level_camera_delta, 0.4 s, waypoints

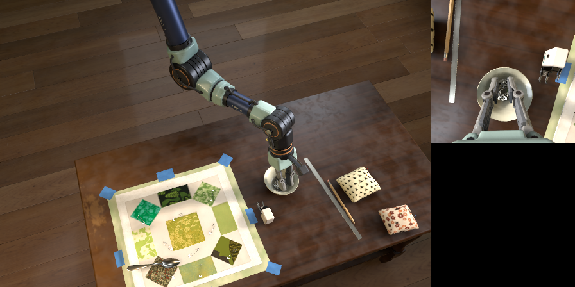R 217 1104 588, 20 94 -29, -83 0 -56, 17. Base. Camera 1144, 0 83 55, 100 0 0

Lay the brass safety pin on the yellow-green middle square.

R497462514506515493500 B500500500
